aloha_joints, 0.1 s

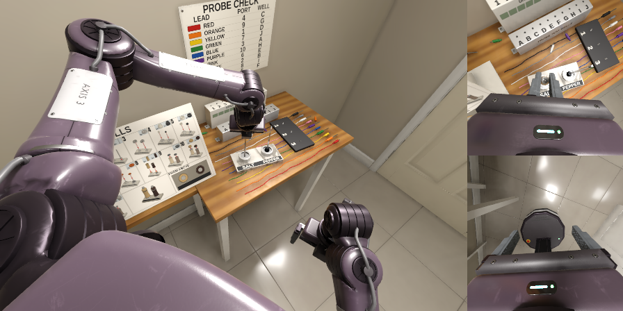R joints -2 1 -29 117 0 -115 29, 371 -57 90, 0 0 -100, 0 -100 0, 110. L joints 108 44 -125 97 -61 -23 -10, 606 307 174, 49 28 -83, 50 -87 0, 15. Torso joints 788. Base. Head 33 49. Camera 120 44 676, 54 36 -76, 55 -84 0
[1.887, 0.771, -2.178, 1.687, -1.063, -0.408, -0.176, 0.14, -0.041, 0.024, -0.512, 2.047, -0.002, -1.999, 0.514, 1.00, 0.788, 0.000, 0.000, 0.000, 0.579, 0.858]

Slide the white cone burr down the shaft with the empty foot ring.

[1.782, 0.765, -2.158, 1.645, -1.000, -0.466, -0.207, 0.12, -0.041, 0.024, -0.512, 2.046, -0.002, -1.998, 0.514, 1.00, 0.789, 0.000, 0.000, 0.000, 0.578, 0.859]
